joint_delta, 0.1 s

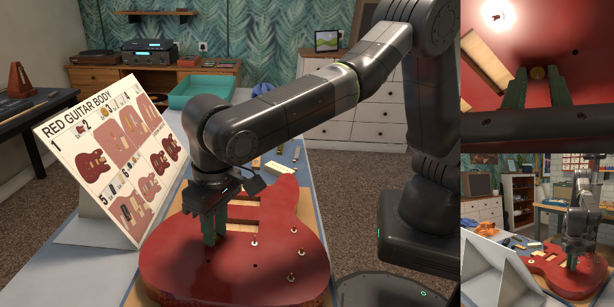R joints -51 46 57 0 77 -117, 500 436 74, 0 0 -100, 21 98 0, 25. Torso joints 337. Camera 307 824 471, 34 -82 -47, -92 -39 0

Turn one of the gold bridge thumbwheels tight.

R501499501501498277475
